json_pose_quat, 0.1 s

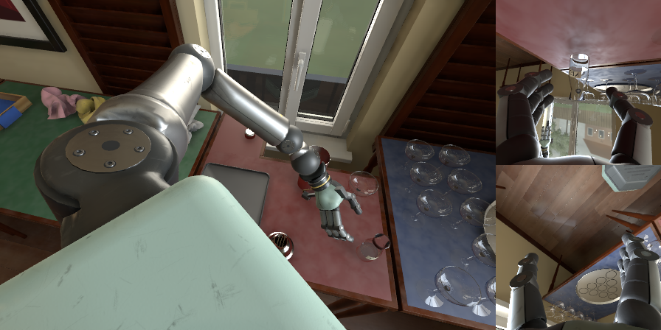R 424 -541 1083, 0 0 -100, 0 100 0, 126, tips 0 -75 145, 23 74 147, 0 74 147, -23 74 147. L 494 85 848, 16 -76 -63, 98 21 -1, 84, tips 0 54 146, 23 -48 147, 0 -47 147, -23 -48 147. Base. Head 52 53. Camera 100 58 1485, 37 47 -80, 79 -62 0
{"right": {"position": [0.424, -0.541, 1.083], "rotation": [0.001, 0.000, -1.000, -0.001], "gripper": 0.126, "thumb": [0.000, -0.075, 0.145], "index": [0.023, 0.074, 0.147], "middle": [0.000, 0.074, 0.147], "ring": [-0.023, 0.074, 0.147]}, "left": {"position": [0.494, 0.085, 0.848], "rotation": [0.334, 0.564, 0.704, -0.274], "gripper": 0.084, "thumb": [0.000, 0.054, 0.146], "index": [0.023, -0.048, 0.147], "middle": [0.000, -0.047, 0.147], "ring": [-0.023, -0.048, 0.147]}, "base": [0.000, 0.000, 0.000], "head": [0.905, 0.929]}

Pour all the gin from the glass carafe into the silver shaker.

{"right": {"position": [0.424, -0.541, 1.082]}, "left": {"position": [0.492, 0.070, 0.832], "rotation": [0.338, 0.563, 0.702, -0.276], "gripper": 0.080, "thumb": [0.000, 0.049, 0.145], "index": [0.023, -0.047, 0.147], "ring": [-0.023, -0.047, 0.147]}}
